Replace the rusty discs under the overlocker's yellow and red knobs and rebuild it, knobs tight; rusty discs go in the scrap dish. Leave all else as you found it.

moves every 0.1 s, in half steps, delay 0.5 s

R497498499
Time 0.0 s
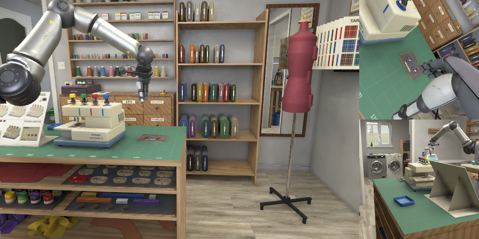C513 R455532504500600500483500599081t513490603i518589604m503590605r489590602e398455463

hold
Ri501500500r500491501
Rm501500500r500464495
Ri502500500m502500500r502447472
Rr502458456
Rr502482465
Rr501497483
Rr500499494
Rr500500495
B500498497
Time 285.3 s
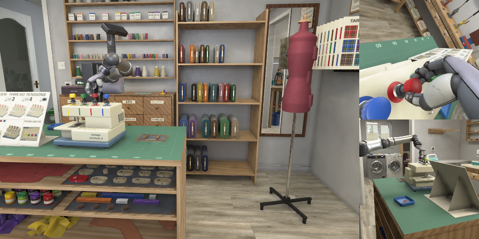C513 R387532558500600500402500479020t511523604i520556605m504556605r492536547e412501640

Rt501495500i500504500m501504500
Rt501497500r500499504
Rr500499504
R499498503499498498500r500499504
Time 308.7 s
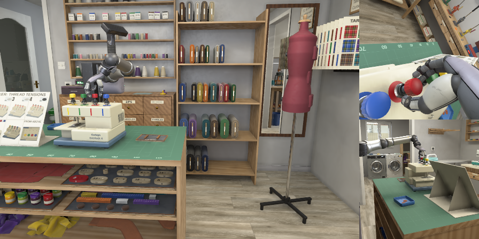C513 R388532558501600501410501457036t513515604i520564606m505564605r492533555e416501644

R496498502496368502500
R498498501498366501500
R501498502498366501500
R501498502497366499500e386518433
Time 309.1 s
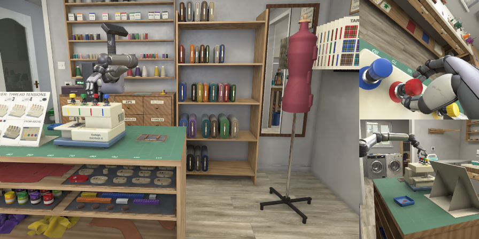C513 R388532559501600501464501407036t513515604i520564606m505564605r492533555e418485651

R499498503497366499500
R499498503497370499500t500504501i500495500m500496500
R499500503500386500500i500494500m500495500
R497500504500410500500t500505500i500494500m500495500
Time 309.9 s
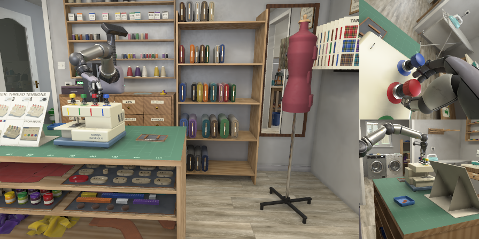C513 R387532558500600500592500462034t513516604i520562606m505563605r492533555e381475636

R500496504t505535483i497482493m499484493
Rt505535482i497481493m499484493r500500498
Rt505535482i498479492m499483492r500500498
Rt505533484i498480493m500484493r500500498
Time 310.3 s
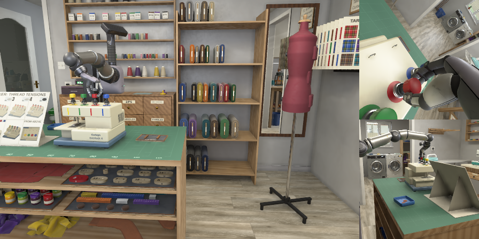C513 R387532558500600500600500502023t513522605i520557606m505557605r492533555e372488629

Rt504529487i498483494m501487494r500500498
Rt504523491i497487496m501490496r500500498
R504494507t503518494i498489497m501493498r500500498
Rt503514496i497492498m500495498r500501498
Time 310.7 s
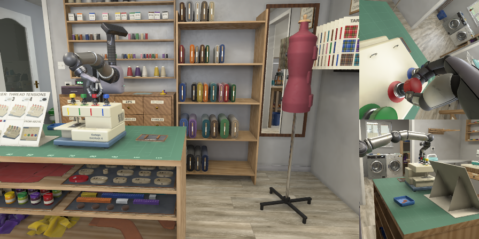C513 R387533558500600501600500503019t512525604i519556605m504555604r492534552e371489628

Rt503511497i498493498m500496498
Rt503509498i499495499m500498499
Rt503508498r500501499
Rt504513497i499493499m500496499
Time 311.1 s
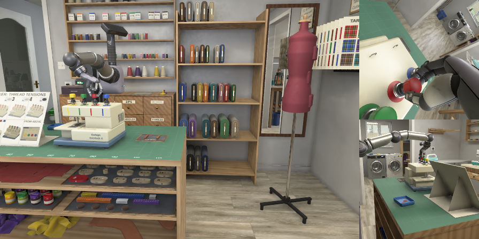C513 R387533558500600500600500503018t512524604i521556605m505555604r492534550e371489628

Rt504518495i498491498m500494498
R503496505500512500500t504519494i498490497m500493498r499501500
R503496505500534500500t504517495i499491497m500494498
R503496505500564500500t504514496i499492498m500496499e553424540
R501496506498594501500t504513497i499494498m500497499
R501496506498616501500t504511497
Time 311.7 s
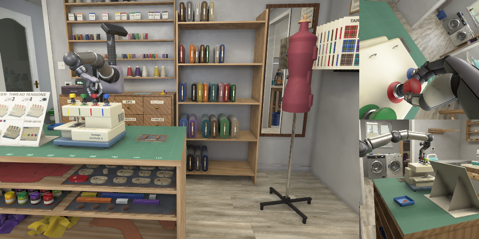C513 R387532558500600501600500503020t512522604i520556605m505555605r492535547e371488628

R501496506498626501500t503510497i499495498m500498499e595436570
R501496506500630500500
R503496505500630500500t504512497i499494499m500497499
R503496505500630500500t504516496i498491498m500494498e622522556
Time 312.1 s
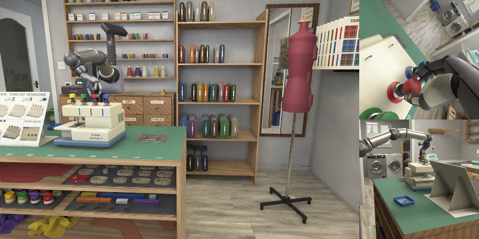C513 R387532558500600501599500487020t512523604i520555605m505555605r491536547e375481631

R503496505500630500500t505520494i498488497m500492497
R503496505498630501500t505518494i498489496
R504496503498630501500t504515495i499490497m500493497e607616519
R504496503498630501500t504513496i499491497m500494498
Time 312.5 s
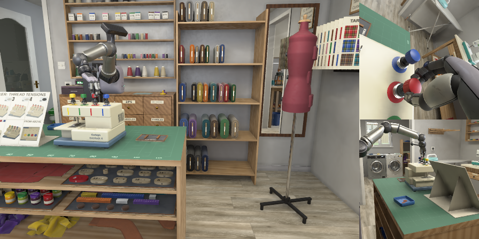C513 R387532558500600500568500427020t512523604i520556605m505556605r491536547e390469642

R504496503499630503500t504512496
R504496503499630503500
R502496504499632503500t504513496e471582441
R502496504499622503500t504516495i498489497m499493497
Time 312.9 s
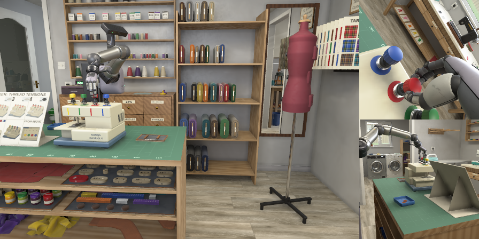C513 R387532559501600501500501400019t512524604i520556606m505556605r491536547e410475651

R501496502499604503500t505517495m499492497
R500496504499574503500t502509498i499494499m500496499
R500496504499542503500t500499500i501500500m501500500
R500498504t500498500i500501500m501502500
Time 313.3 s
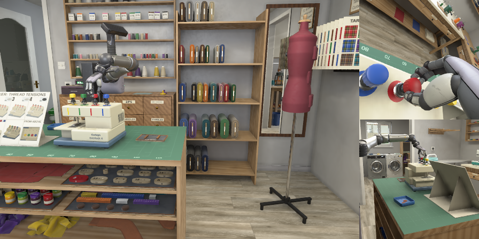C513 R387532559501600501432501426020t512524604i521556605m505556605r491536547e420495650

R499498503500506500500t500497500i500503500m500503500
Rt500496500i499504500m500504500
R499498503t500494500i500506500m500505500r500499502
Ri500504500r500498505
